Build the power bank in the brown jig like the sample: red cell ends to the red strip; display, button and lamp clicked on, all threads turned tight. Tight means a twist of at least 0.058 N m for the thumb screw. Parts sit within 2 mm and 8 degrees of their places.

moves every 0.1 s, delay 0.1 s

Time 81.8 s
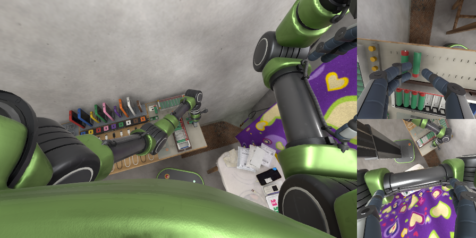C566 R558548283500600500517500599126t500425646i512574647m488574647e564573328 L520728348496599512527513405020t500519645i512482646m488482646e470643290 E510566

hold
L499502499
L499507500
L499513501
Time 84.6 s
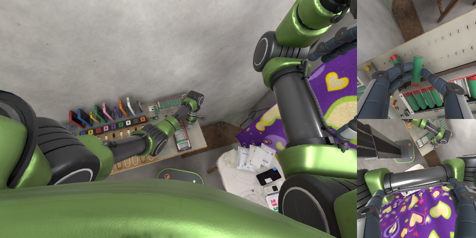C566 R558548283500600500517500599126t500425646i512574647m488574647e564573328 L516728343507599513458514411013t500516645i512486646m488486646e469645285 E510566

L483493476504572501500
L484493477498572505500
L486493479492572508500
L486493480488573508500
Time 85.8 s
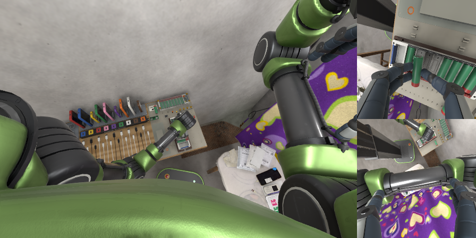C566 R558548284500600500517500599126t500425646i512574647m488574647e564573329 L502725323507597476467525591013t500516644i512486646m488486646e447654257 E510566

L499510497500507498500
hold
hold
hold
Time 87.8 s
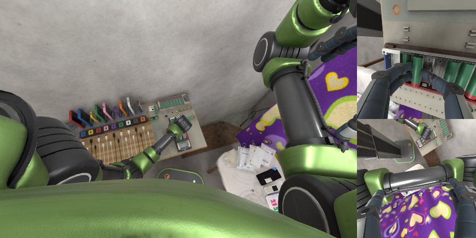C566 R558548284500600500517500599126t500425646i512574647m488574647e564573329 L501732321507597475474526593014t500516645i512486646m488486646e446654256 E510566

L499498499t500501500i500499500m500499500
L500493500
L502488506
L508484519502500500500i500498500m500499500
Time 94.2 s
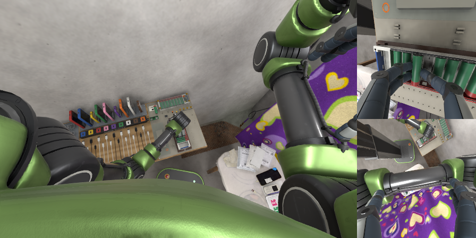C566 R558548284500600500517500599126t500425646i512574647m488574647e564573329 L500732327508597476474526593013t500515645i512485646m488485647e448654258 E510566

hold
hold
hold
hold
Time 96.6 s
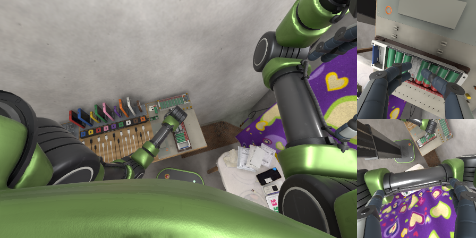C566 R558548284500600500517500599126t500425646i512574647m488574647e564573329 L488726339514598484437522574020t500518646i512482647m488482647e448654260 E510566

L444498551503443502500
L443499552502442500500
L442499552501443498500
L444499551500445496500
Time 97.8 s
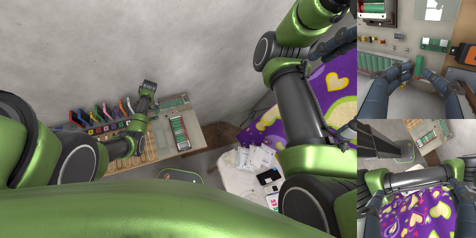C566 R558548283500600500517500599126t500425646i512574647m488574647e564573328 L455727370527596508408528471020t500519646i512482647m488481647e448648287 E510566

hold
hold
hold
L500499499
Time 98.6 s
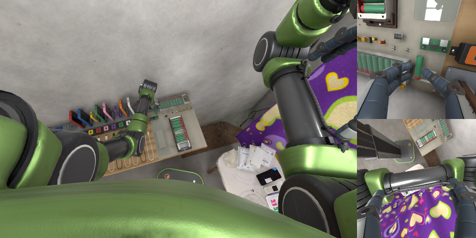C566 R558548283500600500517500599126t500425646i512574647m488574647e564573328 L456727370526596508408528471020t500519646i512482647m488481647e448648287 E510566

hold
hold
hold
hold
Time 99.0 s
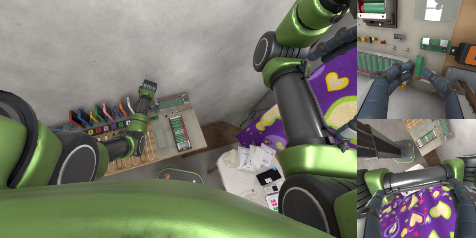C566 R558548283500600500517500599126t500425646i512574647m488574647e564573328 L456727370526596508408528471020t500519646i512482647m488481647e448648287 E510566

hold
hold
hold
hold
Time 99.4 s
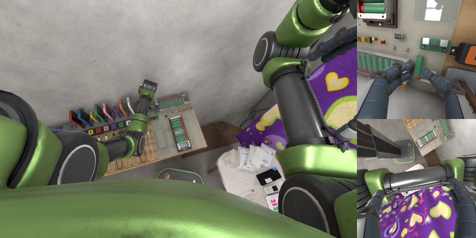C566 R558548283500600500517500599126t500425646i512574647m488574647e564573328 L456727370526596508408528471020t500519646i512482647m488481647e448648287 E510566

hold
hold
hold
hold
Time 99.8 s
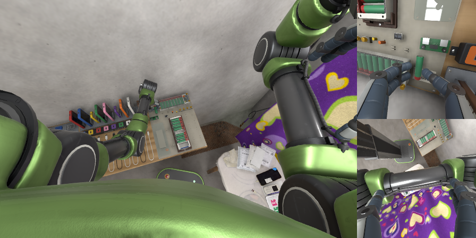C566 R558548283500600500517500599126t500425646i512574647m488574647e564573328 L456727370526596508408528471020t500519646i512482647m488481647e448648287 E510566

hold
hold
hold
hold
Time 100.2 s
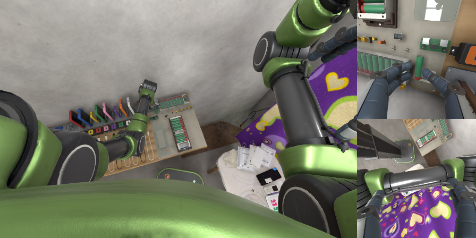C566 R558548283500600500517500599126t500425646i512574647m488574647e564573328 L456727370526596508408528471020t500519646i512482647m488481647e448648287 E510566

hold
L499501502
L499504506
L497509511501501500500
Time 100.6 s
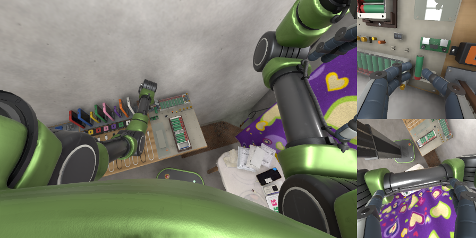C566 R558548283500600500517500599126t500425646i512574647m488574647e564573329 L455728372526596508408528471020t500519646i512482647m488481647e448648288 E510566

L496513515
L496514513
L497513510
L499510504
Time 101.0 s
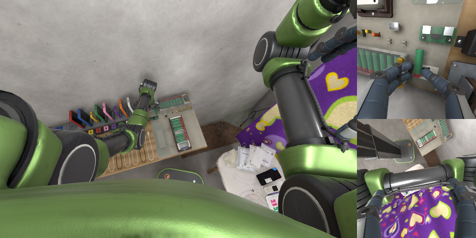C566 R558548283500600500517500599126t500425646i512574647m488574647e564573328 L454732376527596508408528472020t500519646i512482647m488481647e448645294 E510566

L499506502
L500503499
hold
hold
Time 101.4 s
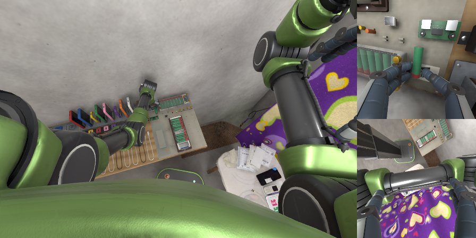C566 R558548283500600500517500599126t500425646i512574647m488574647e564573328 L454734376527596508408528472020t500519646i512482647m488482647e448644296 E510566

hold
Lt500498500i500501500m500503500
Lt500495500i500505500m500506500
Lt500495500
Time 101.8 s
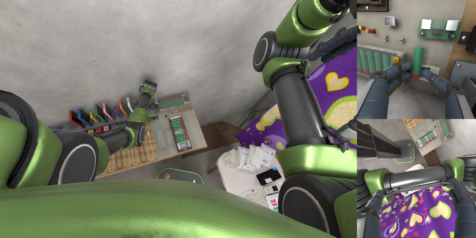C566 R558548283500600500517500599126t500425646i512574647m488574647e564573328 L454734376527596508408528472016t500517646i512483647m488484647e449644296 E510566

Lt500495500i500505500m500506500
Lt500500499i500505500m500501500
Lt500497498i500502499m500503498
Lt500495498i500503499m500505498
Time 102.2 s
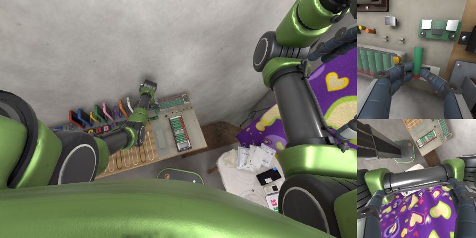C566 R558548283500600500517500599126t500425646i512574647m488574647e564573328 L454734376527596508408528472012t500515645i512487647m488487647e448644296 E510566

Lm500504498
Li500503499
L499499500
L498499501
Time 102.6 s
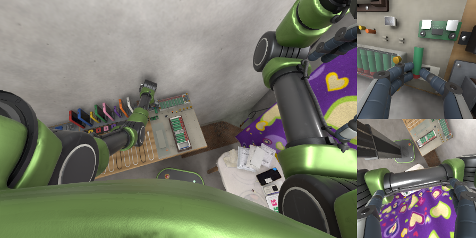C566 R558548283500600500517500599126t500425646i512574647m488574647e564573328 L454734376527596508408528472010t500514645i512487647m488487647e449644296 E510566

L496499503i500503498
L494500505
L494500505
L495500504
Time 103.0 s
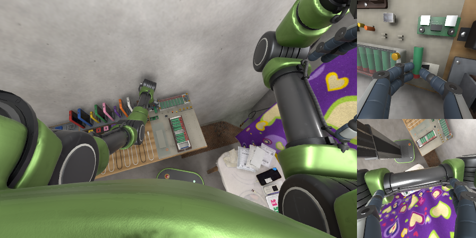C566 R558548283500600500517500599126t500425646i512574647m488574647e564573328 L452734378527596508408528472010t500514645i512487646m488487646e448643298 E510566

hold
hold
hold
hold
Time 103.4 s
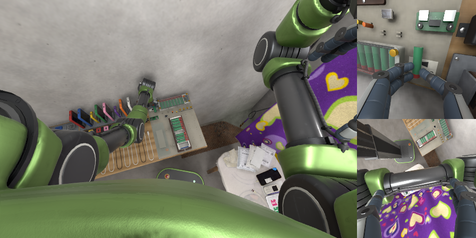C566 R558548283500600500517500599126t500425646i512574647m488574647e564573328 L452734379527596508408528472010t500514645i512487646m488487646e448643299 E510566

hold
hold
hold
hold
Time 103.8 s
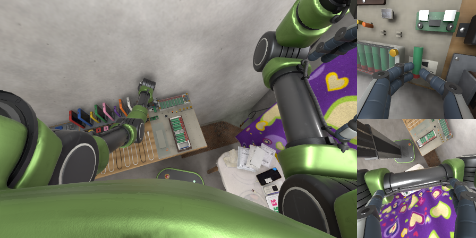C566 R558548283500600500517500599126t500425646i512574647m488574647e564573328 L452734379527596508408528472010t500514645i512487646m488487646e448643299 E510566

hold
hold
hold
hold
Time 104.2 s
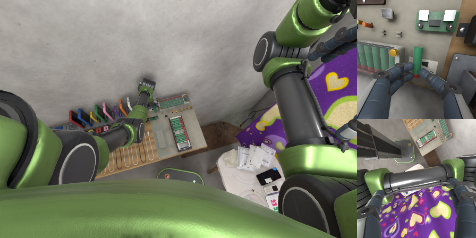C566 R558548283500600500517500599126t500425646i512574647m488574647e564573328 L452734379527596508408528472010t500514645i512487646m488487646e448643299 E510566

hold
hold
hold
hold
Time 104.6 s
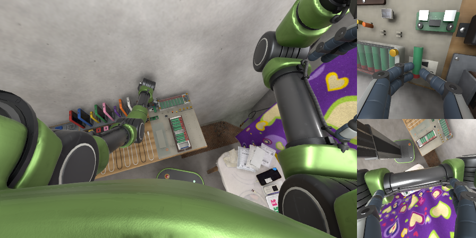C566 R558548283500600500517500599126t500425646i512574647m488574647e564573328 L452734379527596508408528472010t500514645i512487646m488487646e448643299 E510566

hold
hold
hold
hold
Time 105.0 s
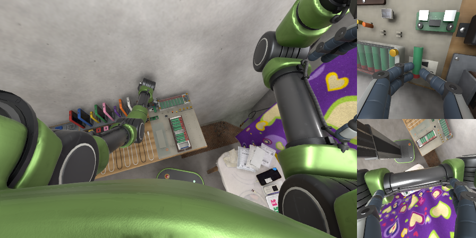C566 R558548283500600500517500599126t500425646i512574647m488574647e564573328 L452734379527596508408528472010t500514645i512487646m488487646e448643299 E510566

hold
hold
hold
hold
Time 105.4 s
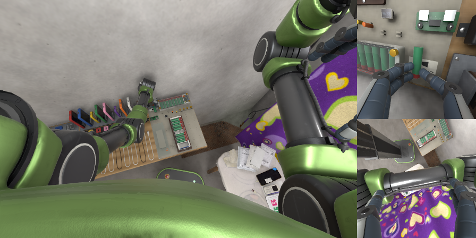C566 R558548283500600500517500599126t500425646i512574647m488574647e564573328 L452734379527596508408528472010t500514645i512487646m488487646e448643299 E510566

hold
hold
hold
Lt500497499m500503499
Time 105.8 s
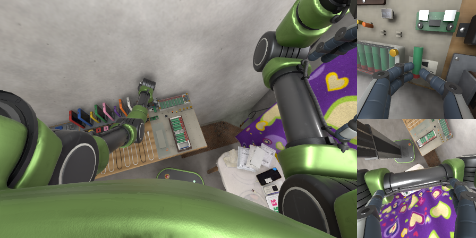C566 R558548283500600500517500599126t500425646i512574647m488574647e564573328 L452734379527596508408528472010t500514645i512487646m488487646e448643299 E510566

Lt500499500i500501500m500501500
Lt500501500i500499500m500499500
Lt500502500i500498500m500498500
Lt500503500i500497500m500497500
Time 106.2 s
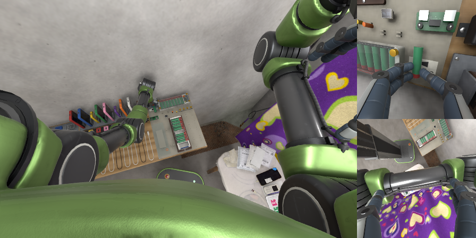C566 R558548283500600500517500599126t500425646i512574647m488574647e564573328 L452734379527596508408528472012t500515645i512485646m488486647e448643299 E510566

Lt500503500
Li500498500m500498500
Li500499500m500498500
L500498499t500501500
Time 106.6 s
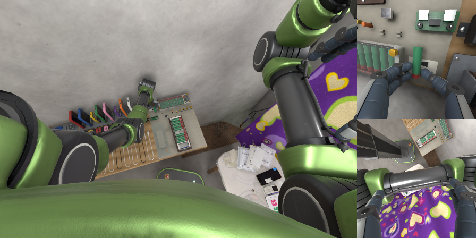C566 R558548283500600500517500599126t500425646i512574647m488574647e564573328 L452734379527596508408528472017t500517645i512483646m488483647e448643299 E510566

L500495499t500501500i500499500
L500491498500500501500
L501486497499500504500t500501500
L503483495498500508500
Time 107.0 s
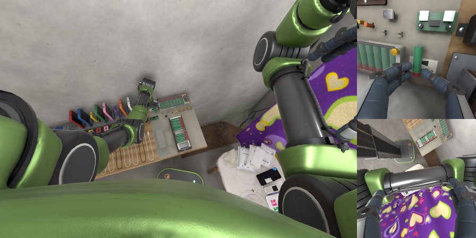C566 R558548283500600500517500599126t500425646i512574647m488574647e564573328 L452732379525596508408526472019t500518645i512482646m488482647e448643298 E510566

L504484494497500510500
L505489493496500511500
L504494494497500509500
hold
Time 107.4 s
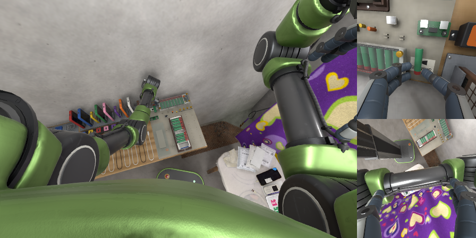C566 R558548283500600500517500599126t500425646i512574647m488574647e564573328 L453728377514599504405514471020t500519645i512482646m488482647e451643298 E510566

hold
hold
hold
hold
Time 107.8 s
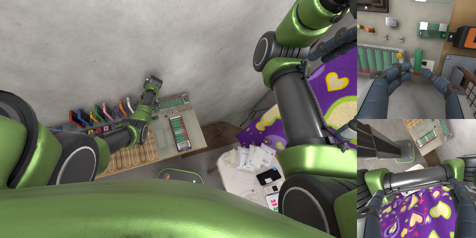C566 R558548283500600500517500599126t500425646i512574647m488574647e564573328 L453728377512599504405512471020t500519645i512482646m488482647e451643298 E510566

hold
hold
hold
hold
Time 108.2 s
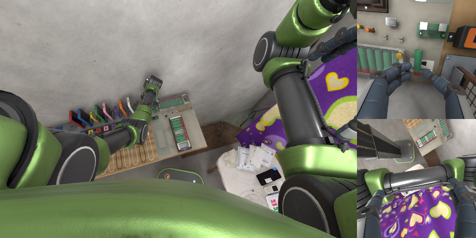C566 R558548283500600500517500599126t500425646i512574647m488574647e564573328 L453728377512599504405512471020t500519645i512482646m488482647e451643298 E510566

hold
L499504498500500498500
L499509498501500497500
L499515498501499496500
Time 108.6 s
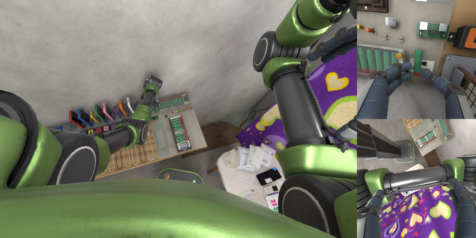C566 R558548283500600500517500599126t500425646i512574647m488574647e564573328 L453729376513599504405514471020t500519645i512482646m488482647e451643298 E510566

L499518498501499496500
L500515498
L500510498
L500505499
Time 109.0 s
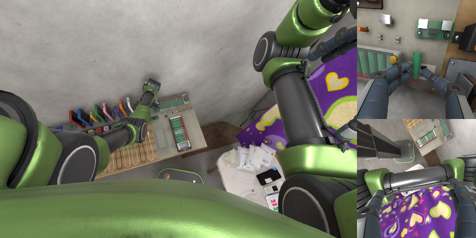C566 R558548283500600500517500599126t500425646i512574647m488574647e564573328 L453735376517598505406517471020t500519645i512482646m488482647e450642299 E510566

hold
hold
hold
hold
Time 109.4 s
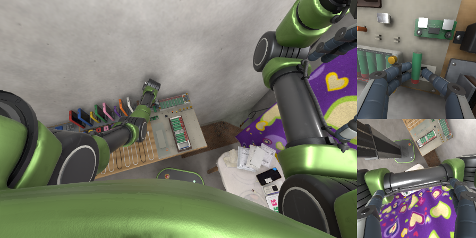C566 R558548283500600500517500599126t500425646i512574647m488574647e564573329 L453735377517598505406518471019t500519645i512482646m488482647e450642300 E510566

Lt500500501i500500501m500501500
Lt500496500i500504500m500505500
Li500504500
Lt500495500i500505500m500505500
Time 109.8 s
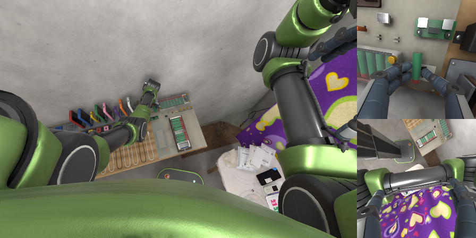C566 R558548283500600500517500599126t500425646i512574647m488574647e564573329 L453735377517598505406518471015t500517645i512484647m488485647e450642300 E510566

Lt500499500i500501500m500501500
Lt500496498i500503498m500503498
Lt500493497i500506497m500506497
Lt500492497
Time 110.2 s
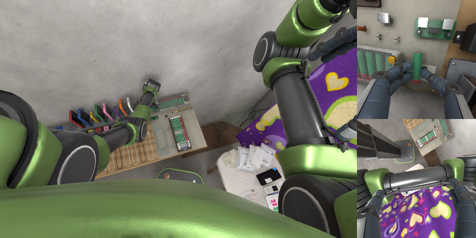C566 R558548283500600500517500599126t500425646i512574647m488574647e564573328 L453735377517598505406517471013t500516645i512485646m488486646e450642300 E510566

L500499498m500506498
L500495498
L500489498
L502479497500502500500
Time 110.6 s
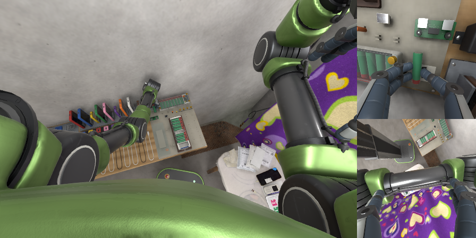C566 R558548283500600500517500599126t500425646i512574647m488574647e564573328 L453734376517598505406517471013t500516645i512485646m488486646e450643299 E510566

L505471495501504500500
L515472485502514502500
L528479472503526504500
L541489459504539506500
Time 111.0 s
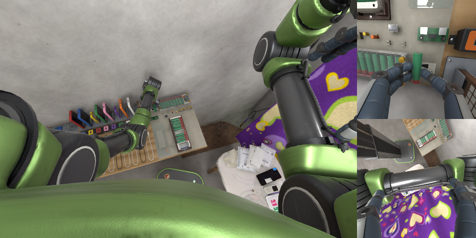C566 R558548283500600500517500599126t500425646i512574647m488574647e564573328 L459725370515599504402515490013t500516645i512485646m488486646e451647289 E510566

L550495452505547507500
L554499448505551507500
L555500447504552507500
L554500446503553506500
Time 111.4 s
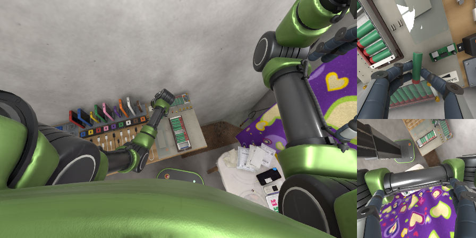C566 R558548283500600500517500599126t500425646i512574647m488574647e564573329 L474725356509600502409507540013t500516645i512485646m488486646e451653269 E510566

L554501447502553506500
L553502448501552505500
L551502450500550505500
L541503459499540504500
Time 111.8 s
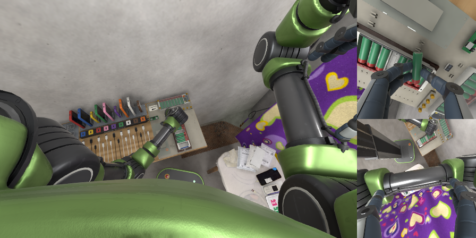C566 R558548284500600500517500599126t500425646i512574647m488574647e564573329 L494725337501600501455500589013t500516645i512485646m488486646e447654257 E510566

L529505471499528502500
L517504484499515500500
L507503493499507500500
hold
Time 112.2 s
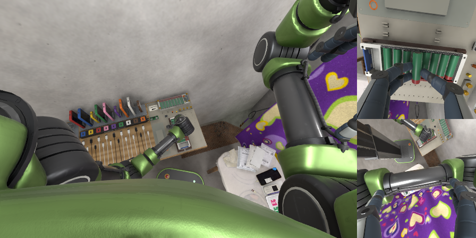C566 R558548284500600500517500599126t500425646i512574647m488574647e564573329 L500727331499600500472500596013t500516645i512485646m488486646e445654255 E510566

L500500499
L500500499500500499500
hold
hold
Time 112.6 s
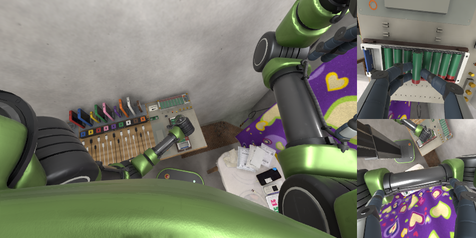C566 R558548284500600500517500599126t500425646i512574647m488574647e564573329 L500727331500600499473501596013t500516645i512485646m488486646e445654255 E510566

hold
hold
L500501500
L500503500501501499500
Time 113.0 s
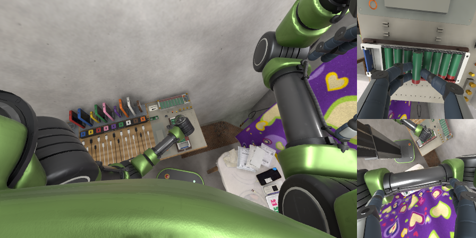C566 R558548284500600500517500599126t500425646i512574647m488574647e564573329 L500727331500600499473501596013t500516645i512485646m488486646e445654255 E510566

L500505500501502499500
L499506499
L500505499500502499500
L500504499
